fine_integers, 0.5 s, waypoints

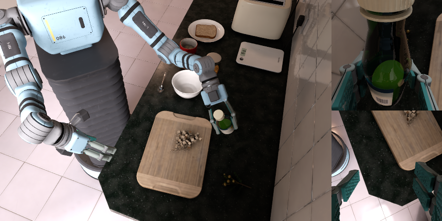R 560 -41 194, -3 51 -86, 90 39 21, 83. L 635 386 133, 83 -1 -55, -30 -85 -43, 52. Camera 993 -16 915, -53 25 -81, 42 91 0
55976,-4130,19401,-14535,-23542,-6294,8282,63500,38577,13257,-24689,7098,-13326,5192

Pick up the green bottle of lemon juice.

56611,3908,23340,-19301,-16595,-8390,6624,62523,24868,14127,-22453,12957,-11958,4192
